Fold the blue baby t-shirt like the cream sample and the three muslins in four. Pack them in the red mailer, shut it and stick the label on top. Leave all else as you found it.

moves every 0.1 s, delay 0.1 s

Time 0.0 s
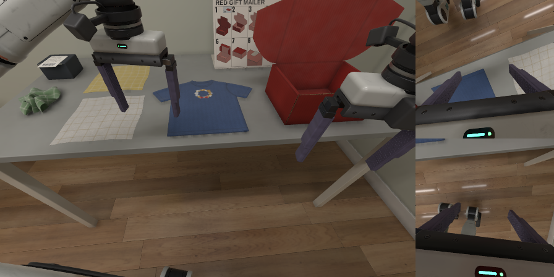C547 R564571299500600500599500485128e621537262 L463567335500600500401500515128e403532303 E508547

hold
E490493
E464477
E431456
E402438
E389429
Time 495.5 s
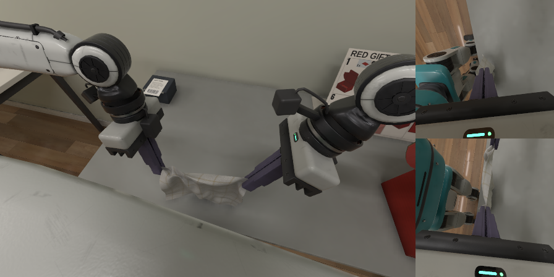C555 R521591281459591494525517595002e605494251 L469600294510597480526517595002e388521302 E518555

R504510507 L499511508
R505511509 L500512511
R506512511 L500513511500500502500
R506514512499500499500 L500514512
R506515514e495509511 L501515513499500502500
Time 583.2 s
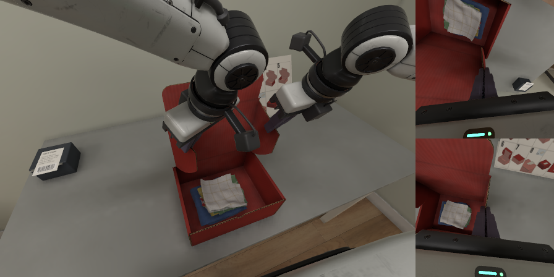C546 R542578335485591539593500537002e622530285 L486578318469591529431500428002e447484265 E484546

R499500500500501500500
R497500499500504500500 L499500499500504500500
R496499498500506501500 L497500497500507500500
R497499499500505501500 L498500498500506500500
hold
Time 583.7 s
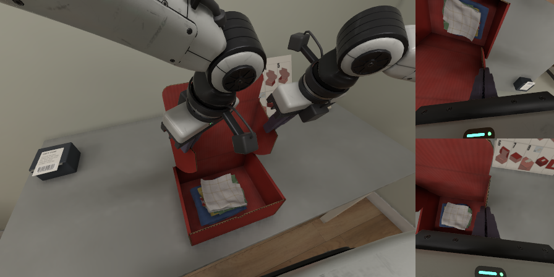C546 R541578335487591540595500531002e621530287 L485578317471591531427500431002e446484265 E484546

hold
hold
hold
R496500499500505500500 L497500497500506500500e494494495
R492500498500511500500 L495500495500512500500
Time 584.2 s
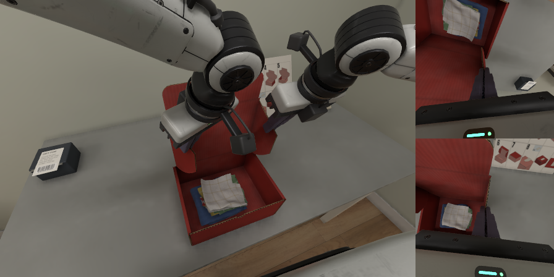C546 R540578335488591540596500529002e620530287 L485578317471591531426500432002e445484265 E484546

R490500497500515500500 L492500494500515500500
R489500498500515500500 L492500495500516500500
R490500499500515500500 L493500495500515500500
R491500499500514500500 L493499496500514500500
R492500499500512500500e482491514 L494499497500512500500
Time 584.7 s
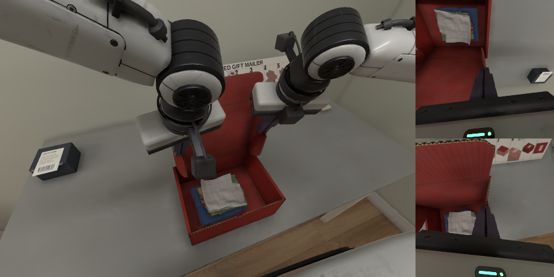C546 R536578334500590543600500501002e611527297 L481578314481590538411500455002e435481261 E484546

R492500500500511500500 L495500498500510500500
R494500500500508500500 L497500499500507500500
R496500500500505500500 L499500500500504500500
hold
hold
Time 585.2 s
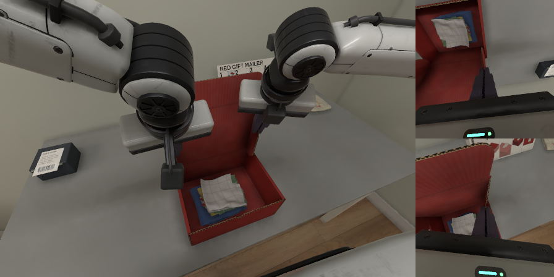C546 R533579334506590542599500485002e603524303 L479578314486590540406500467002e428481260 E484546

R502500499500495500500
R505499499500490500500
R507500499500487500500
R508500500500486500500 L502499501500498500500
R508499500500486500500 L504500501500495500500
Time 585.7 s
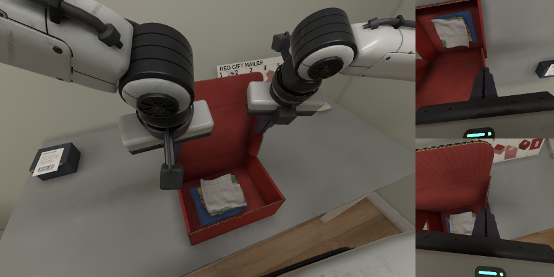C546 R536579334499590543600500502002e611526298 L479578314486590540406500466002e429481260 E484546

R508500500500486500500 L505500501500494500500
R507500501500488500500 L505500501500494500500
R505499501500490500518 L504499502500494500518
R503500500 L503500501500496500500
R501500500500498500500
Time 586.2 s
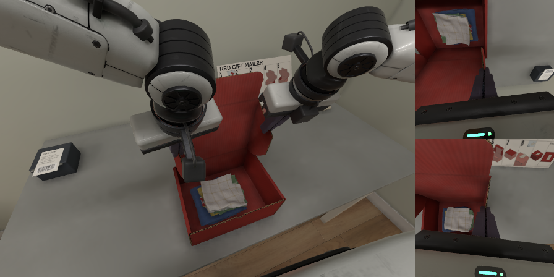C546 R539578335491591541598500521002e617528291 L481578314482591538410500457002e433481261 E484546

hold
hold
hold
R500500499500500500520 L500500500500500500520
hold
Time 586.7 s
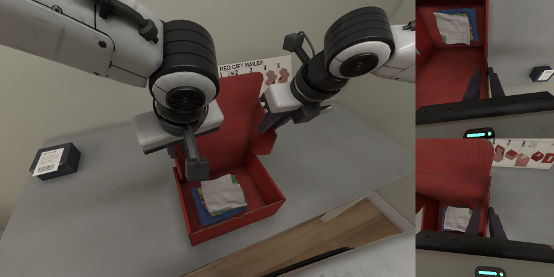C546 R539578335491591541598500522030e618529291 L481578314481591538410500457030e434481261 E484546

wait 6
R500500500500500500525 L500500500500500500525
hold
hold
hold
hold
hold
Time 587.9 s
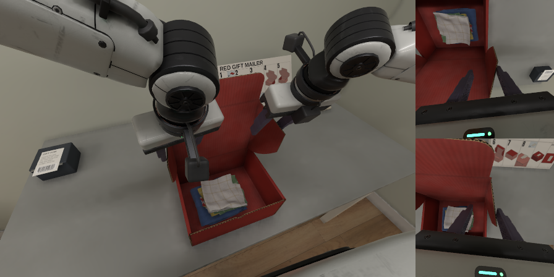C546 R539579334491591541598500522065e618529290 L481578314481591538410500456065e434481261 E484546

R500500500500500500525 L500500500500500500525
hold
hold
hold
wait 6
R500500500497500500484 L500500500497500498484
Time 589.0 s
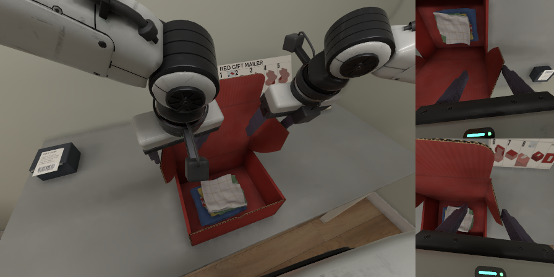C546 R539579334491591541598500522090e618529290 L481578314481591538410500456090e433481262 E484546

R500499500494500499467 L499499500494500497467e491504502
R500499501493500498500 L499499501493500496500
R500500500492500498460 L500500500493500497460
R500500500492500498466 L500500500494500497460
R500500500493500498471 L500500500494500497460
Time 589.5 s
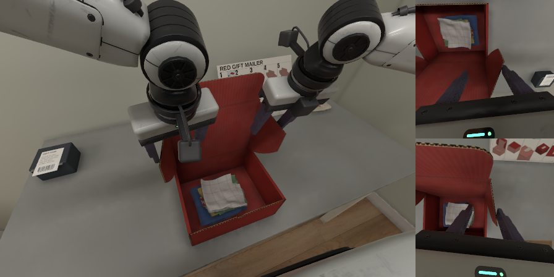C546 R539578334493595532598500522054e615528293 L481578314486595529410500457090e429483263 E484546

R500500500493500499500 L500500500493501496500
R500500500493499499500 L500500500493501497500
R500500500 L500500500496500498460
L501500500499500499474
hold
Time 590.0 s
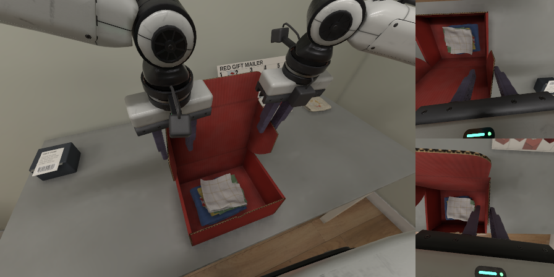C546 R539578334495598520597500523025e612527296 L481578314491598519410500457050e425488266 E484546

R500500500500500500488 L500500500500500500464
hold
hold
hold
R499500500500501500487 L500500500500500500487
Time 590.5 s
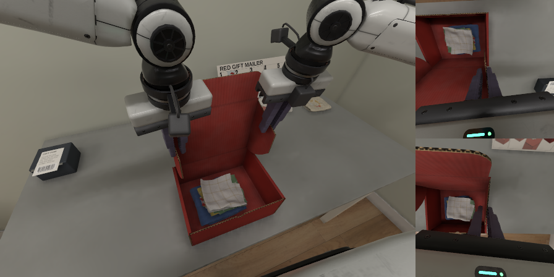C546 R539578334495598520597500523013e612527296 L481578314491598519410500457013e425488266 E484546

hold
R500500500500500500500
hold
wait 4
Le498504502
Le491515509
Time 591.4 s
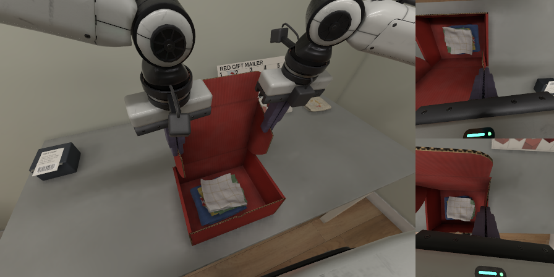C546 R539578334495598520597500522002e612527296 L481578314491598518410500457002e425488266 E484546

Le485524514
Le485528515
Le487530514
Le489532514
L501500500500500500500e491533513
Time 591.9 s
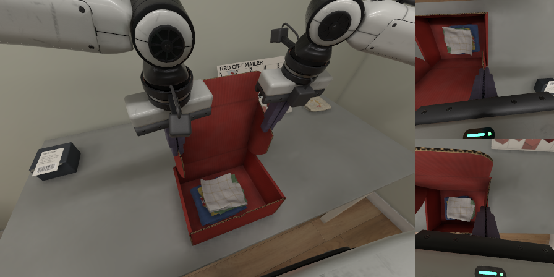C546 R539578335495598521598500522002e612527296 L481578314491598519410500457002e419499272 E484546

L500500501501500500500e494525509
R500500501501499501500 L499501502501501500500
R500501503501498501500 L499501502502502501500
R499502504503498501500 L498502503503502501500
R499503505504498501500 L498503504504502501500
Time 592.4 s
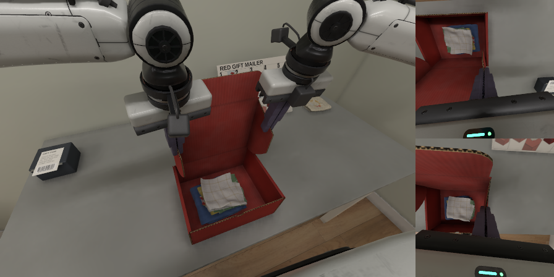C546 R539578335494597522597500524002e613527296 L480578315491597520409500458002e416509276 E484546

R499503505505497502500 L497503505505503502500
R499504506506498502500 L497504506506502502500
R498505507507499503500e506500493 L498505507507501502500
R497507507508500503500 L498506507508500503500
R497507507508500503500 L498507507509500503500
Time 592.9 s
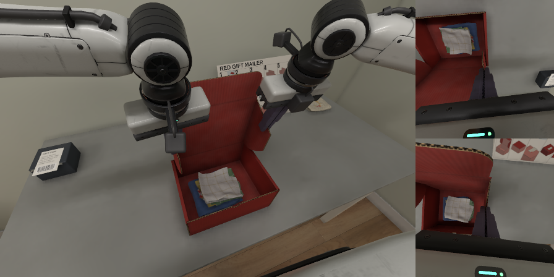C546 R539580338491595531596501527002e615528293 L479580318489595530408501461002e415509275 E484546

R497508508509500503500 L498508507509500503500
R497508508509500503500 L498508508509500503500
R497509507509500503500 L498508508509500503500
R498509507508500503500 L498509507509500503500
R498510507508499503500 L498509506509500503500
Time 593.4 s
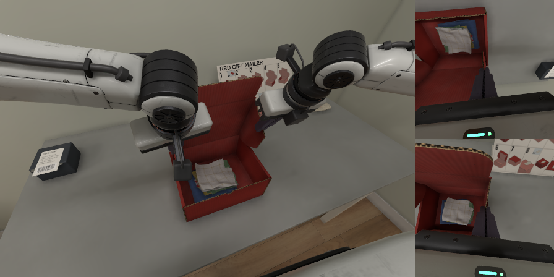C546 R537585342486588546596502526002e619531290 L478584322483588544408502461002e417509276 E484546

R498510506509499503500 L498509506509501504500
R498510505509500503500 L498509506509500504500
R498510504508500503500 L499509504509500503500
R498511503508500503500 L499510503508500503500e511502504
R499510502508500503500 L499509503508500503500e512501504
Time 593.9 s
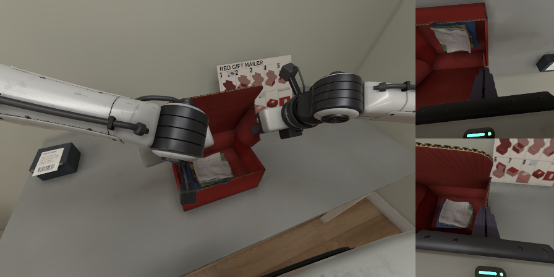C546 R536590345481578559596503527002e622535286 L476590325478578558408503461002e421511278 E484546

R499509503507500503500 L500508503508500503500e512503504
R499509503506499503500 L500508502507500503500e511504504
R499509501506499502500 L500508501506501502500
R499507500505500502500 L500506501506501502500
R499505500504500502500 L500505500504500502500
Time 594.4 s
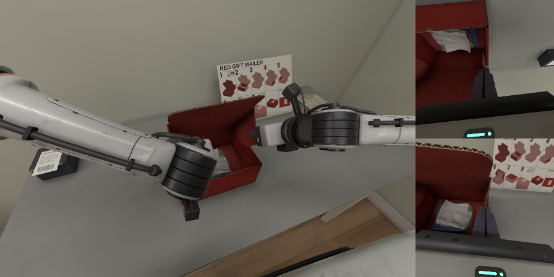C546 R536595346477568570596504528002e624539283 L476595326475568569408504462002e427513281 E484546

R499504500 L500503500503500501500
R499503500502499501500 L500502501503500501500
R499502500 L500501501
R500502500
L500500500
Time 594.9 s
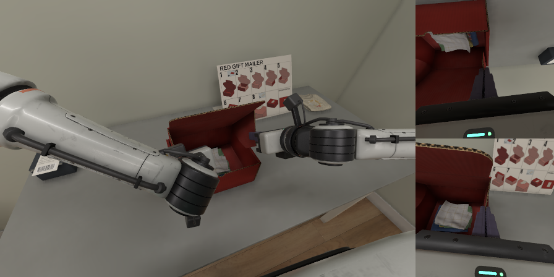C546 R536597347476564573596505528002e624540282 L476596326474565571408505462002e429514281 E484546

hold
R499501500500500500500
hold
L501500500501500500518
R500500500
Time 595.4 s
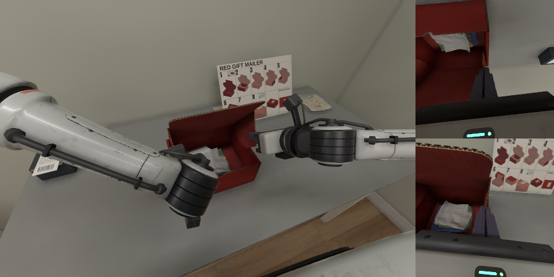C546 R536597347476564573596504528002e624540282 L476596326474565572408505462002e429514281 E484546

L501499500
hold
hold
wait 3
L500500500500500500503
L500498498500501500500
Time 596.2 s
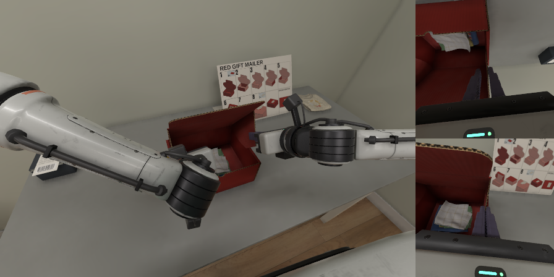C546 R536597347476564573596504528002e624540282 L476596326474564572408505462020e430514281 E484546

L502495494500501501505
L503491490501501501500
L504488486501502501500
L504488486501502500500
L503491489501501501503
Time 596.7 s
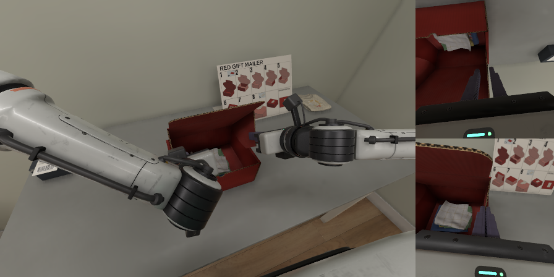C546 R536597347476564573596504528002e624540282 L477593322475563573407504465025e430512281 E484546

L498494493502503502500e501492498
L492497497505507503500e495493497
L485500498506509503500e488494495
L480501497506510503504e483493493
L478500498506510504500
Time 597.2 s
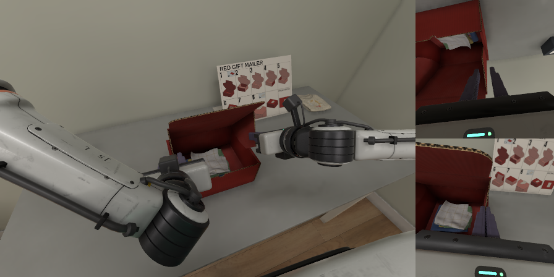C546 R536597347476564573596504528002e624540282 L475590318480557579404503474028e428509279 E484546

L479500500507510504500
L482500503507511504500
L485499506508513505504e476505493
L486498510509514506500e466514491
L486498513510514505500e458517487
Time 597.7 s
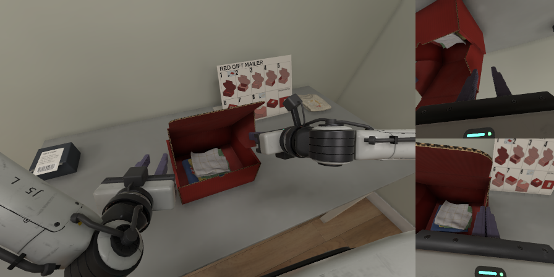C546 R536597347476564573596504528002e624540282 L464590319495545589400497495036e416508275 E484546

L487498515510514505500e457517483
L488496515510515506504e456516477
L490496512510515506500e456516473
L493495509510515505500e461518471
L497495505510515505500e463520469
